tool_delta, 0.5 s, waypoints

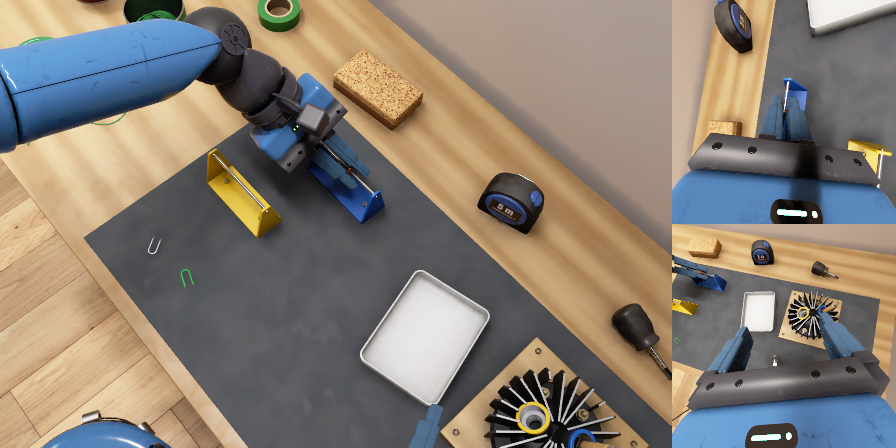R 128 536 59, 33 70 63, 90 -5 -42, 94. L 26 678 397, 64 74 -21, -68 42 -59, 11. Camera 1557, 1 90 43, 100 -1 0

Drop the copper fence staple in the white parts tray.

R500500499500500500500 L566506473506499478489
